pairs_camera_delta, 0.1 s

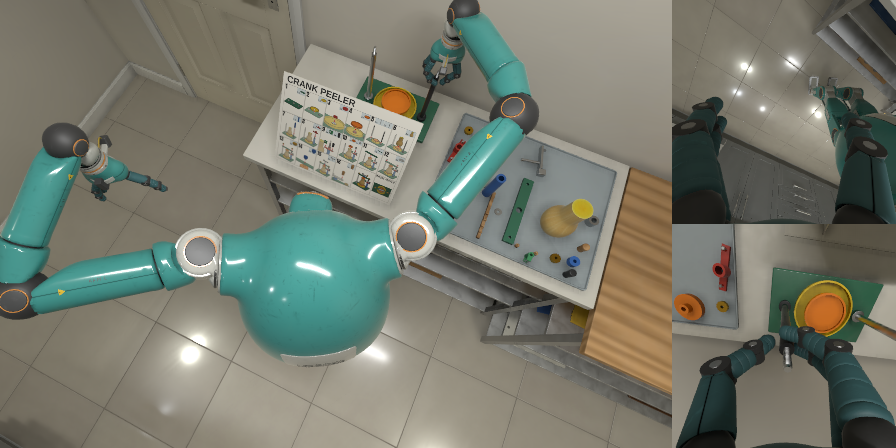R 299 -428 1090, 0 30 95, -97 -24 7, 11, tips 0 -18 144, 12 3 143, -12 16 146. L -511 -84 921, 0 30 95, 100 -9 3, 126, tips 0 75 145, 12 -74 147, -12 -74 147. Base. Camera 1131, 0 -30 -95

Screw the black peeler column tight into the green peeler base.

R: position x=+0 y=-1 z=+0 grip=+56 thumb thumb_x=+0 thumb_y=-26 thumb_z=+1 index index_x=+0 index_y=+47 index_z=+1 middle middle_x=+0 middle_y=+29 middle_z=-1 | L: position x=+0 y=+0 z=+0 | base forward=+0 left=+0 turn_left=+0.0
